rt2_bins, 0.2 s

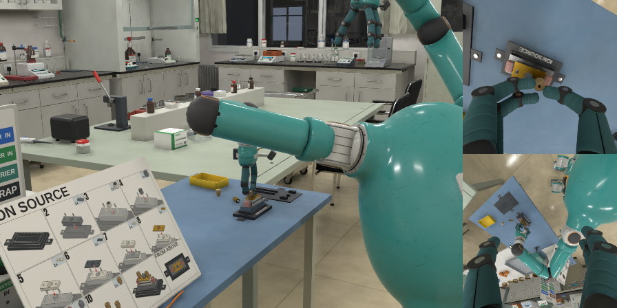R 283 64 507, -3 26 -97, -99 -14 -1, 126, tips 0 -75 146, 12 74 147, -12 74 147. L 385 345 69, 0 0 -100, -85 52 0, 7, tips 0 13 129, 12 -14 132, -12 -8 129. Base. Camera -1019 911 567, 91 -33 -24, -35 -94 -1

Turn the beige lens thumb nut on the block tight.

0 128 128 128 128 128 128 0 128 128 128 128 128 128 128 128 128 128 128 128 128 128 128 255 128 130 130 128 125 130 128 128 128 128 128 128
